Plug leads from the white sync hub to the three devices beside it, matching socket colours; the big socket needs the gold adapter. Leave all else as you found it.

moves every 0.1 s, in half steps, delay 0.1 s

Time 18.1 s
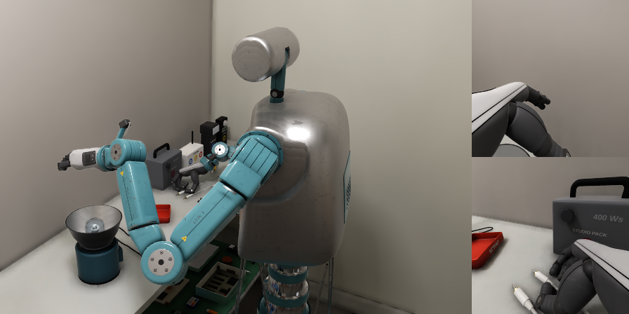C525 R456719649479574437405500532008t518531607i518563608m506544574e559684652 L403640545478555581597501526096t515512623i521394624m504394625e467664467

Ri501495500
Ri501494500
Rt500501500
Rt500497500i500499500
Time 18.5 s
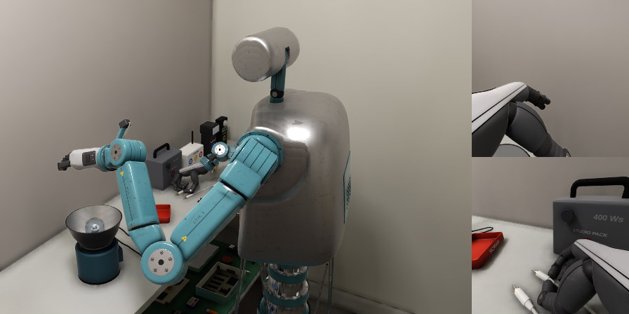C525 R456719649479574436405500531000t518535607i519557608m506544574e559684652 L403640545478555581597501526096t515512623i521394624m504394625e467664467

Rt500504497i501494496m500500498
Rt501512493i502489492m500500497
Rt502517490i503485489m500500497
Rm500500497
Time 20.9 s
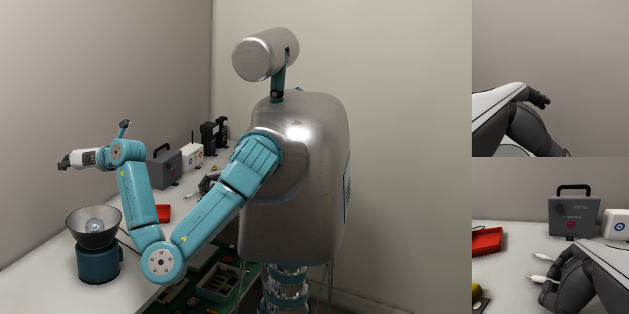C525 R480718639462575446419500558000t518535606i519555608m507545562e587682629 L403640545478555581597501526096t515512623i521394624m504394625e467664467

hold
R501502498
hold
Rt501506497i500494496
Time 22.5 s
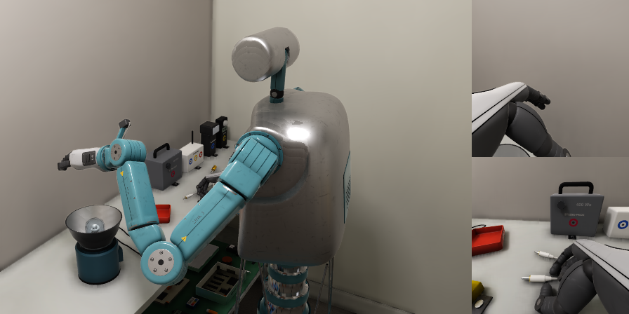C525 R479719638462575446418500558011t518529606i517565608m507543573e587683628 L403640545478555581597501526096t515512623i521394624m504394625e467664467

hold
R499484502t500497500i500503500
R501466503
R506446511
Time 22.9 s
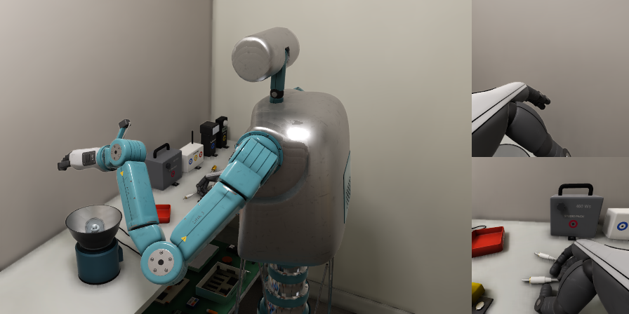C525 R479717638462575446418500558013t518527606i517566608m507544574e587683628 L403640545478555581597501526096t515512623i521394624m504394625e467664467

R514434525
R518444554500496500500e511480554
R520462581500490500500e509472576
R519480600500488500500
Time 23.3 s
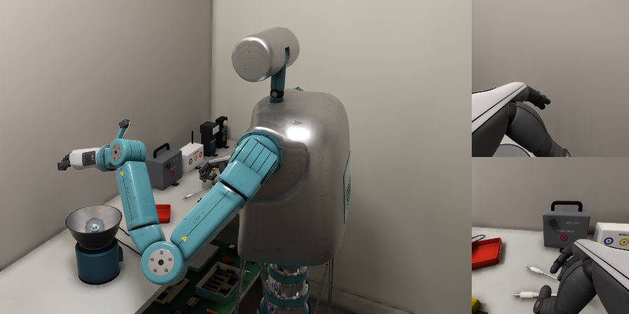C525 R482705646463575446417500556015t518526606i517568608m507544574e588680635 L403640545478555581597501526096t515512623i521394624m504394625e467664467

R520490604499488502500
R519492606499488502500
R519494606500488500500
R517494605498490499500
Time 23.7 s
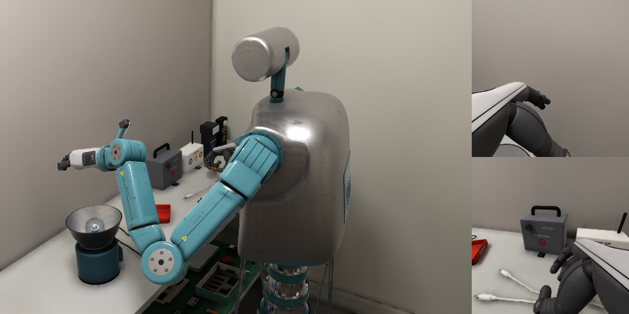C525 R486703668468575442413500548015t518526606i517568608m507544574e588673652 L403640545478555581597501526096t515512623i521394624m504394625e467664467

R517494605498490499500
R517494605499488502500
R517494605500488500500
R517500601500488500500
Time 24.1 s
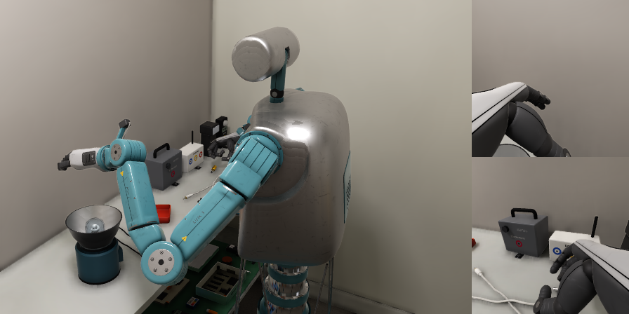C525 R489701691472574439409500541015t518526606i517568608m507544574e581668664 L403640545478555581597501526096t515512623i521394624m504394625e467664467

R511508592500490500500
R494528566500494500500
R479544537
R475546514
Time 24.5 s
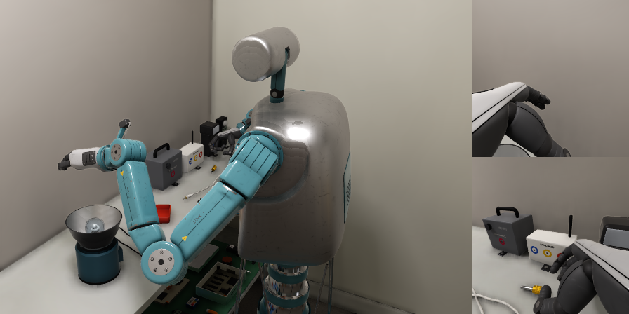C525 R489705707476573436406499535015t518526606i517568608m507544574e568663675 L403640545478555581597501526096t515512623i521394624m504394625e467664467

R479538505503500499500
R489522502
hold
hold
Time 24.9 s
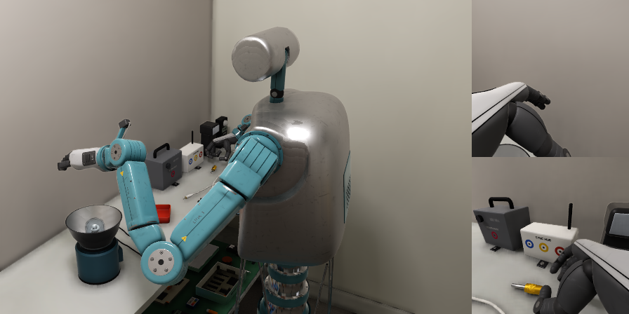C525 R486711709476574437406499534015t518526606i517568608m507544574e560665675 L403640545478555581597501526096t515512623i521394624m504394625e467664467

hold
R497508492
R496516483500502500500
R495524474
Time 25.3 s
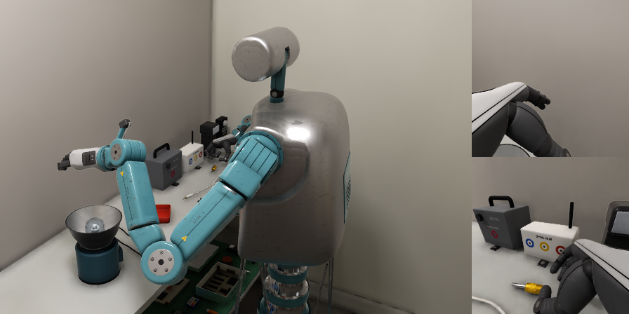C525 R485712707476574437406500535015t518526606i517568608m507544574e561665675 L403640545478555581597501526096t515512623i521394624m504394625e467664467

R494526472501504498500
R494524476
R495520485
R497518492
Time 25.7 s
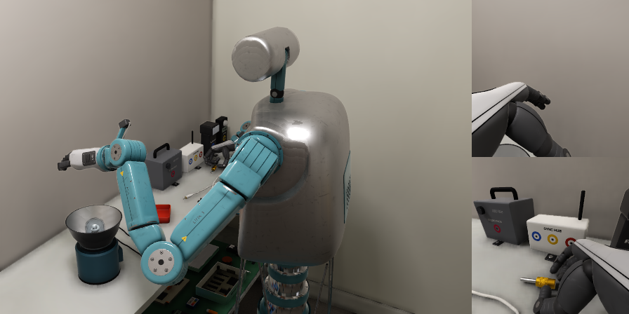C525 R484717702476575438407500537015t518526606i517568608m507544574e563669671 L403640545478555581597501526096t515512623i521394624m504394625e467664467

R497516497
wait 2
Rt499500500i499501500
R503504499
hold
Rt500502500i500498500
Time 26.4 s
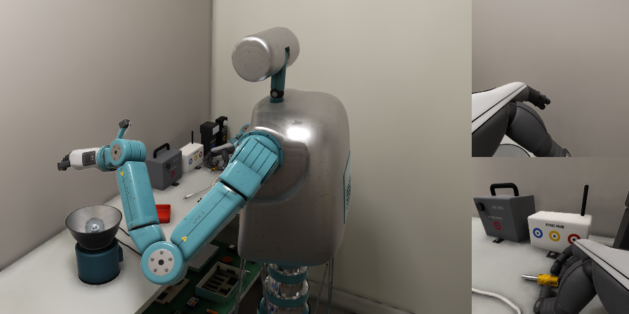C525 R484719702476575438407500537015t517526606i517568607m507544574e562670671 L403640545478555581597501526096t515512623i521394624m504394625e467664467

Rt500505500i500496500
hold
Ri501496501
Ri501496501
Ri501496501
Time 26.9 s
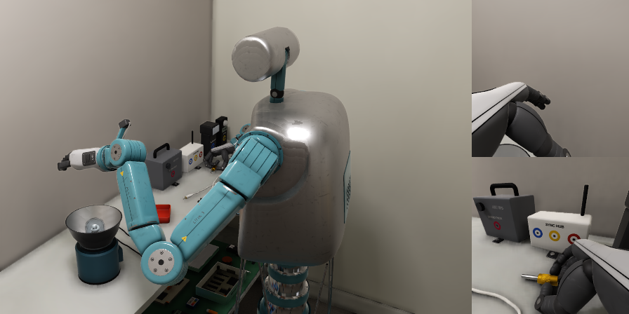C525 R484719702475575438407500537009t518530606i518564607m507544574e562670671 L403640545478555581597501526096t515512623i521394624m504394625e467664467

Rt500502500i500495500
Rt500503500i500495500
Rt500501500i499500500
Rt500505497i501495497m500500499
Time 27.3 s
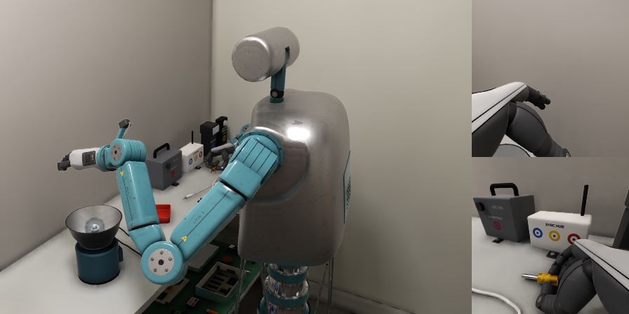C525 R484719702475575438407500537005t518532606i518559608m507544574e562670671 L403640545478555581597501526096t515512623i521394624m504394625e467664467

Rt501512494i502489493m500500497
Rt501517491i503484490
Ri503485492m500500497
R500502500t501517491i503484492m500500497
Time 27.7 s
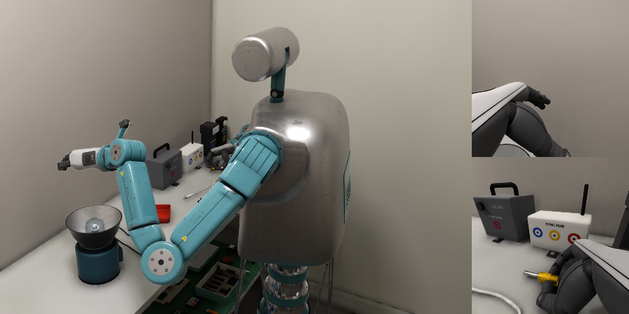C525 R484720702476575438407500537003t518533606i519558606m507544571e562670671 L403640545478555581597501526096t515512623i521394624m504394625e467664467

Rm500500497
Rm500500497
Rt501518490m500500497
hold
Rm500500497e508486512
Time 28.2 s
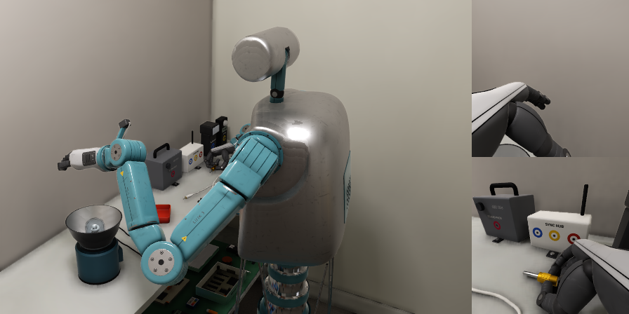C525 R484719702476575438407500537003t518533606i519558607m507544567e562670671 L403640545478555581597501526096t515512623i521394624m504394625e467664467

Re517472524
Re517464528
Rt501518489m500501498e514462529
Re511460528
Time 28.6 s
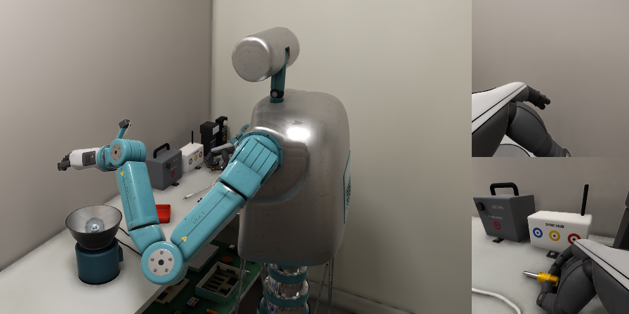C525 R484719702476575438407500537003t518533606i519558607m507544564e565665674 L403640545478555581597501526096t515512623i521394624m504394625e467664467

Re505462526
Re501464526
R502498501e503468520
R502486501e508474514
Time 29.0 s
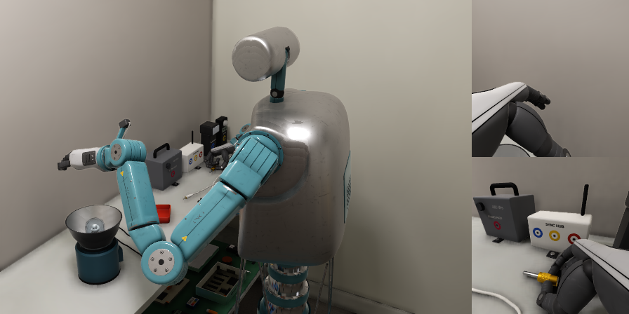C525 R484719702476575438407500537003t518534606i519558607m507545563e566657680 L403640545478555581597501526096t515512623i521394624m504394625e467664467

R501470503t501516490i503486491e513474511
R502452507t501512493i502489494m500500499e516466515
R507454505500506500500t500508495i501493497
R514468497500516500500t500510494i501492496
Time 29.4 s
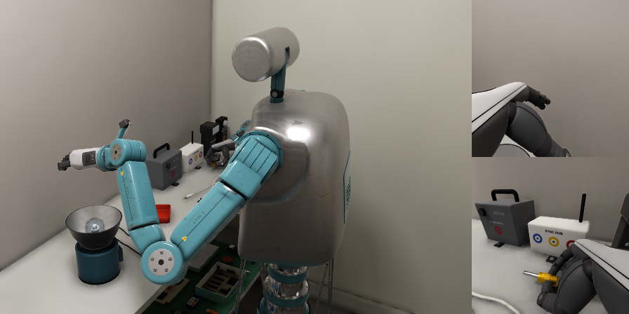C525 R484714702476575438407500537003t518534606i518558607m507545563e569650683 L403640545478555581597501526096t515512623i521394624m504394625e467664467

R520486488500526500500t500511493i502490495
R518498486500534500500t501513492i503488493
R517506483500536500500t501509495i502491496
R519512479500536500500t500508496i499493497
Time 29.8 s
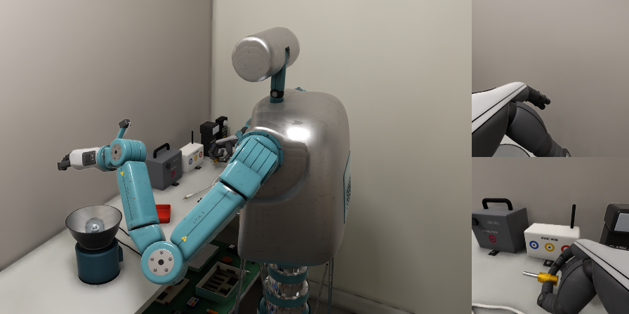C525 R487710701466575444415500552003t518534606i520558608m507545562e579642683 L403640545478555581597501526096t515512623i521394624m504394625e467664467

R516512476500538500500i496493496
R507508471499538502500t502507495
R499504465500536500500
R494500461502536501500e481452522
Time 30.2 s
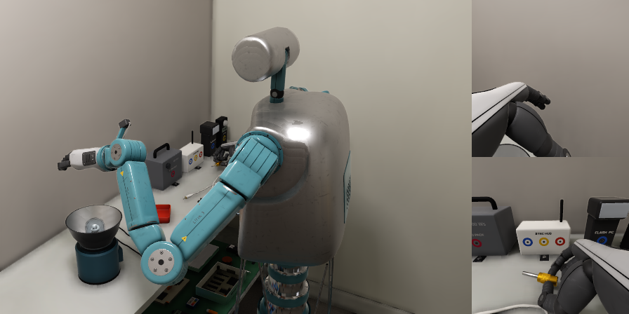C525 R489711696451575455432500573003t517534606i519558608m507545562e586636681 L403640545478555581597501526096t515512623i521394624m504394625e467664467

R488498459504538501500t501508496i501492496m500500501e472468521
R488498463506538500500t500507496
R487496467506534500500t500509495i501491495e455490521
R487492473506530500500i502492496e468508511
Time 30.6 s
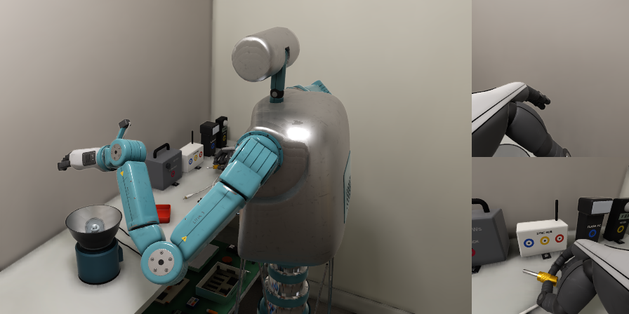C525 R487711688441575471454498589003t518534606i518558608m507545563e580629686 L403640545478555581597501526096t515512623i521394624m504394625e467664467

R488492476506530500500t501507496
R486492471508532501500i501493496
R479494460506534500500
R472490455507534498500
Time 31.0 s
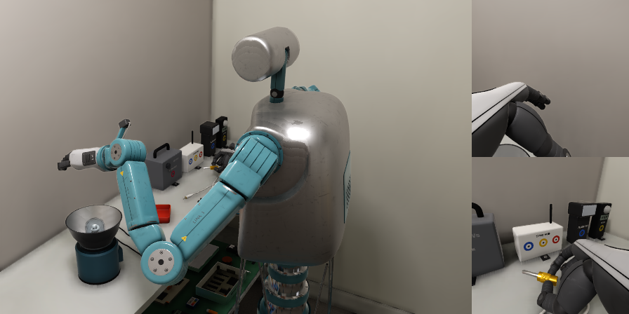C525 R485710683436576489476493597003t518534606i519558608m507545563e578637685 L403640545478555581597501526096t515512623i521394624m504394625e467664467

R469488454507534498500
R467488453508536501500
R467488453508536501500
R469486454508536501500
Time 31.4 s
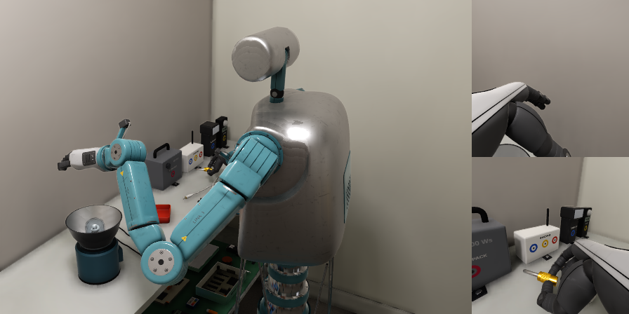C525 R478708674436576510501488599003t518534606i518558608m507545563e575664672 L403640545478555581597501526096t515512623i521394624m504394625e467664467

R469486454508538501500e423592410
R468490455508538501500e421580400
R467492457506536500500e422564397
R470496467506532500500e431546407
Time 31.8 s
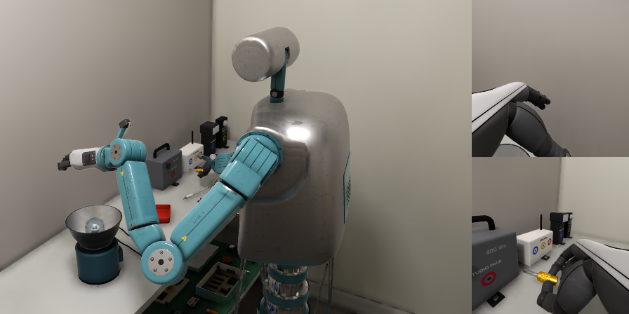C525 R472705665441574531528483594003t518534606i518558607m507545563e560684653 L403640545478555581597501526096t515512623i521394624m504394625e467664467

R471502476506526502500e443530420
R468512490504516501500e457518438
R463522501e467508464
R467528508
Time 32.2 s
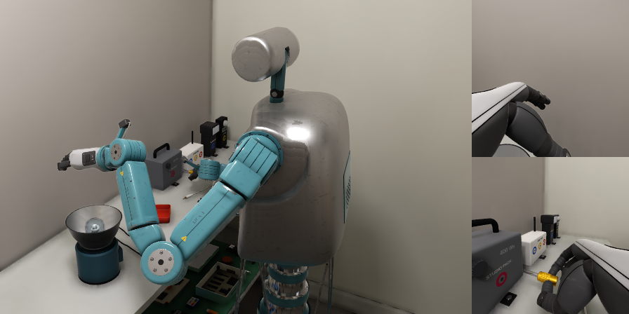C525 R466705660448573545545480587003t518534606i518558607m507545563e548691635 L403640545478555581597501526096t515512623i521394624m504394625e467664467

R472526511t500508496i501492497
R482518508t500507496
hold
hold
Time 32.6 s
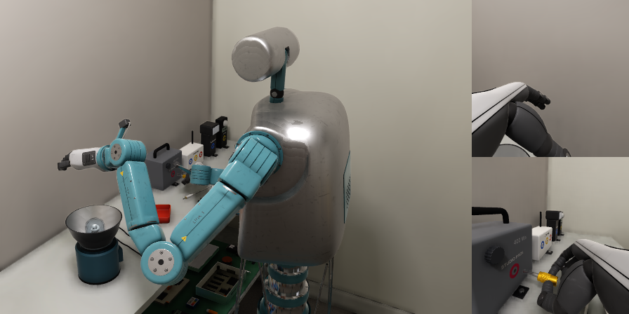C525 R460710661448573545546479587003t518534606i518559608m507545563e543691633 L403640545478555581597501526096t515512623i521394624m504394625e467664467

hold
R494498504499496497500
R486496508497492497500
R484496507499494497500
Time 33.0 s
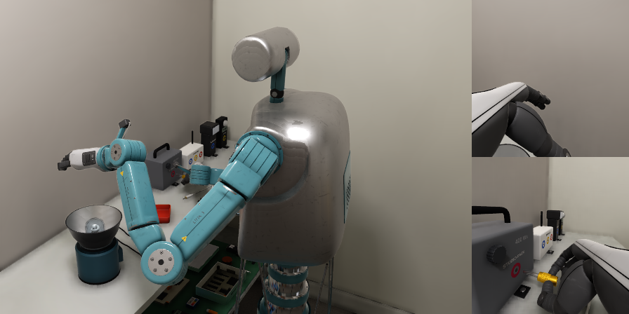C525 R459710662448573544545479587003t518534606i518558608m507545563e543691633 L403640545478555581597501526096t515512623i521394624m504394625e467664467

R489498506499496497500
R490500505
R490500505
hold
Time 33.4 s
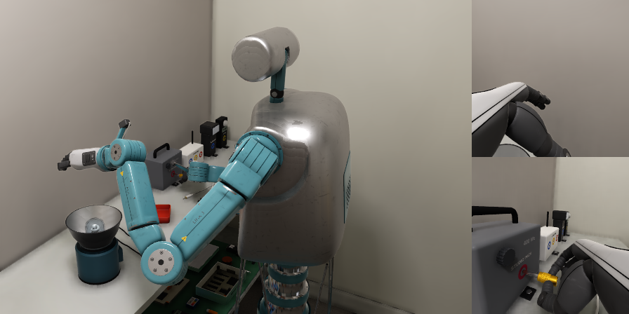C525 R456710663448574541541480589003t518534606i518558608m507545563e541690635 L403640545478555581597501526096t515512623i521394624m504394625e467664467

hold
R500500500
hold
R497500501
R492500505
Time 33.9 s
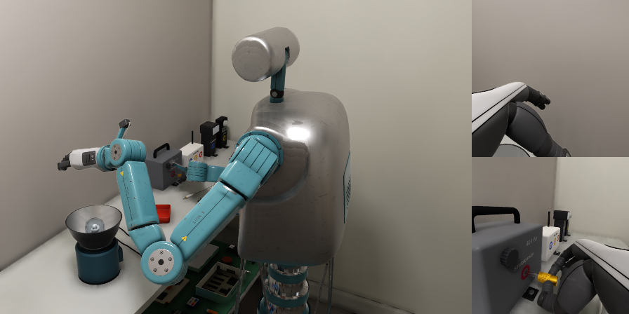C525 R455710663448574541541480589003t518534606i518559608m507545563e541690635 L403640545478555581597501526096t515512623i521394624m504394625e467664467

R484500509
R479500509
R477498508
R477498508t501509495i502490495
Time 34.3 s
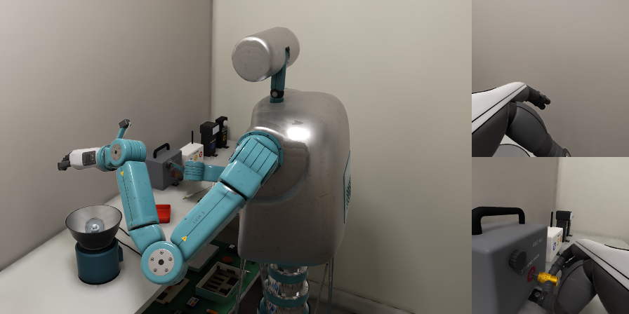C525 R452710665448574541541480589003t517534606i518559608m507545563e538690635 L403640545478555581597501526096t515512623i521394624m504394625e467664467

R477498508t501511495i502489494
R477498508t502512494i503487493
R480498507t502514492i503485491
R485498505t503516491i503484490
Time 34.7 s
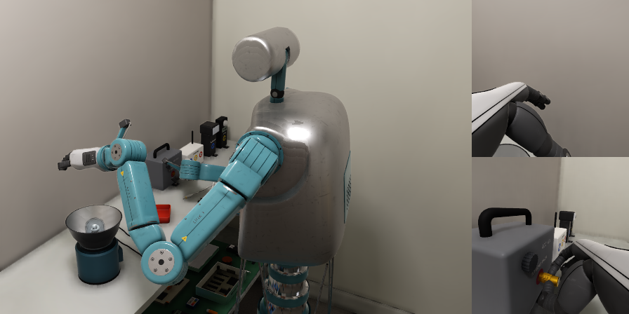C525 R449710666448575542542479589003t517534605i522559609m507545563e535689635 L403640545478555581597501526096t515512623i521394624m504394625e467664467

R486498503i499482488
hold
hold
R488500504
R481502504
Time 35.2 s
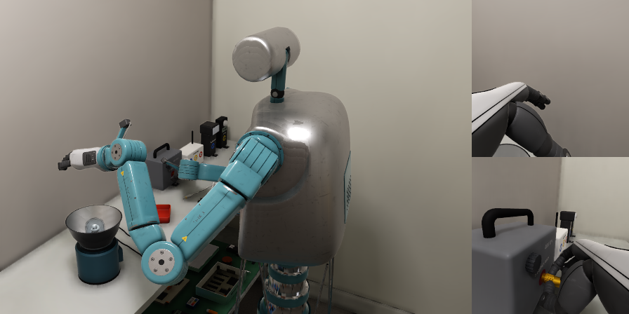C525 R448709666448574542541480589003t516535605i519559608m507545563e534689635 L403640545478555581597501526096t515512623i521394624m504394625e467664467

hold
hold
hold
R493500502t502508496i502490495
R502500501t501500500i500499500
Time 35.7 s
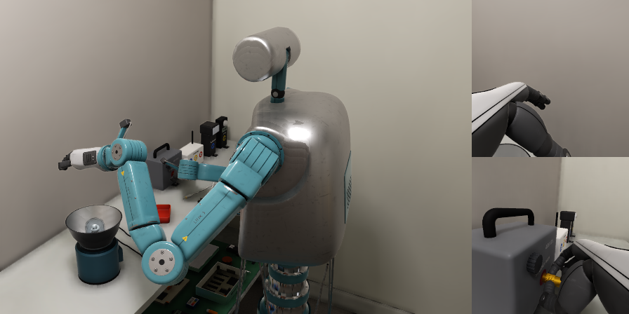C525 R448710667448574542542479588003t516535605i519559608m507545563e533689634 L403640545478555581597501526096t515512623i521394624m504394625e467664467

R502500501t500499500i500501500
Rt499498501i499502500
Rt499497501
Rt500497500i500502500
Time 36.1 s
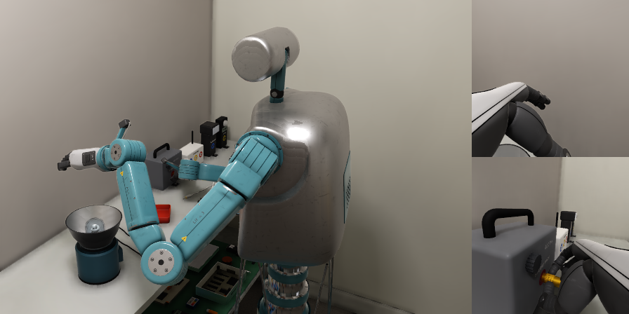C525 R448709666447574541541480589005t516533606i518561608m507545563e534689635 L403640545478555581597501526096t515512623i521394624m504394625e467664467

Rt500492500i499508499m500499504
Rt501493501i499507499m500499506
Rt501496501
R501498498t502502500i500498500m499500509
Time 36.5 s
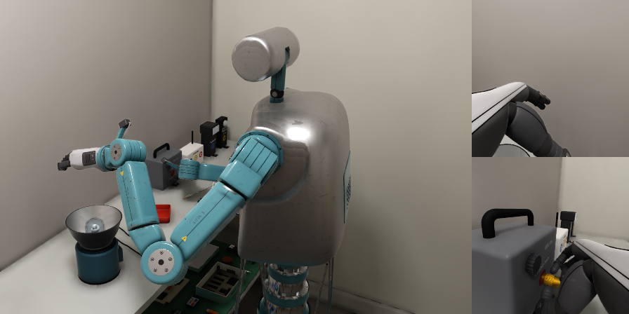C525 R448709666447574541541480589016t516525606i517568607m507544566e534689635 L403640545478555581597501526096t515512623i521394624m504394625e467664467

R501488496t501505499i500495499m500500507e500498506
R505472491t502511496i502490496m500500503e500498506
R516452487t502516494i503485493m500500497e502500505
R525440480t501512495i502489495m500500497e510502502
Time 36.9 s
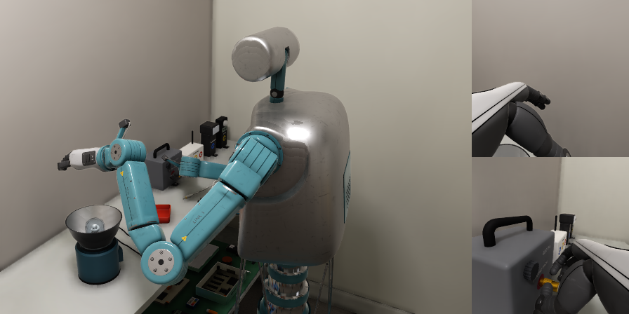C525 R449705665447574541541480589005t518533604i518561605m506544572e534689635 L403640545478555581597501526096t515512623i521394624m504394625e467664467

R530448479500490500500t499494503i498507504m500500502e527506496
R530464484500480500500m500500502e546510492
R527480491500472500500i498510505m500500502e560510495
R520490493502468501500m500500502e564506501
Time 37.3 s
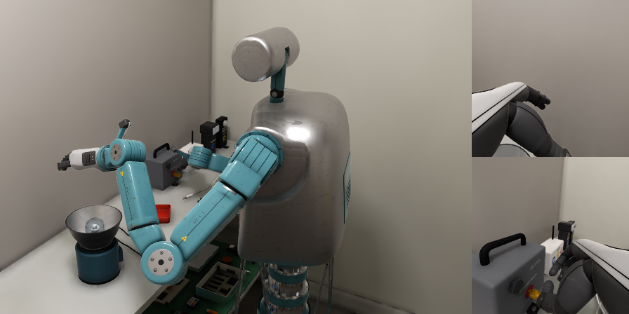C525 R455695661444574536532480593007t517532606i518563607m506544572e540690635 L403640545478555581597500526096t515512623i521394624m504394625e467664467

R515498495502464501500e566498517
R515500495500464500500t500499500
R515500495500466500500
R513500494500468500500
